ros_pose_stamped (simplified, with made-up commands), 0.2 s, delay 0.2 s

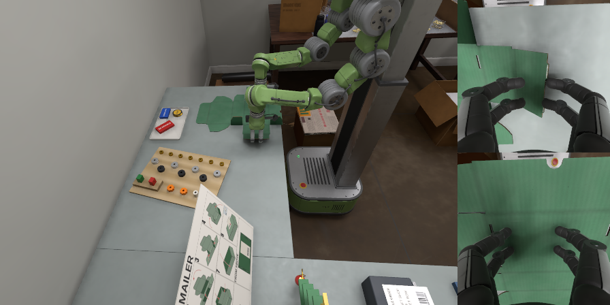R 424 -25 16, 1 0 -100, 1 100 0, 70, tips 18 -43 145, 18 42 145, -18 43 145, -18 -43 145. L 444 227 36, 1 -14 -99, 1 99 -14, 30, tips 18 25 132, 18 -21 131, -18 -21 131, -18 21 131. Base. Camera 451 1084 852, 11 -67 -73, -99 -7 -8
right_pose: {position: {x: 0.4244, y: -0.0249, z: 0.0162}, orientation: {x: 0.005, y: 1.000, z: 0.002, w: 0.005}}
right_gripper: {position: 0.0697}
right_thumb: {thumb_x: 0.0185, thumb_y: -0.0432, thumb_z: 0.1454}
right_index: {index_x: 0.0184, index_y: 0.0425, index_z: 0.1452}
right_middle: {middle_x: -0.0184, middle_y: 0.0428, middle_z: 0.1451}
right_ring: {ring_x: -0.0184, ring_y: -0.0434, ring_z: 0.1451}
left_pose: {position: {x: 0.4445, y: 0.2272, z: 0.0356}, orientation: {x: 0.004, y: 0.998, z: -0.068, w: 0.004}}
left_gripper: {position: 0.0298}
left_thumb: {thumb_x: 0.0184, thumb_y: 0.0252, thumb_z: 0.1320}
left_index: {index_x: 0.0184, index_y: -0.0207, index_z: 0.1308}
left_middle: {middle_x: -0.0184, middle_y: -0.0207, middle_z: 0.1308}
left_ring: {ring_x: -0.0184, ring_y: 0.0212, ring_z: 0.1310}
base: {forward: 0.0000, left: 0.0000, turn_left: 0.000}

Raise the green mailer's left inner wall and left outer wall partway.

right_pose: {position: {x: 0.4225, y: -0.0262, z: 0.0035}, orientation: {x: 0.005, y: 1.000, z: -0.001, w: 0.001}}
right_gripper: {position: 0.0720}
right_thumb: {thumb_x: 0.0185, thumb_y: -0.0430, thumb_z: 0.1456}
right_index: {index_x: 0.0184, index_y: 0.0447, index_z: 0.1472}
right_middle: {middle_x: -0.0184, middle_y: 0.0430, middle_z: 0.1452}
right_ring: {ring_x: -0.0184, ring_y: -0.0319, ring_z: 0.1452}
left_pose: {position: {x: 0.4443, y: 0.1993, z: 0.0566}, orientation: {x: 0.002, y: 0.997, z: -0.071, w: 0.001}}
left_gripper: {position: 0.0210}
left_thumb: {thumb_x: 0.0184, thumb_y: 0.0155, thumb_z: 0.1282}
left_index: {index_x: 0.0184, index_y: -0.0215, index_z: 0.1304}
left_middle: {middle_x: -0.0184, middle_y: -0.0214, middle_z: 0.1304}
left_ring: {ring_x: -0.0184, ring_y: 0.0220, ring_z: 0.1308}
base: {forward: -0.0002, left: -0.0001, turn_left: 0.000}
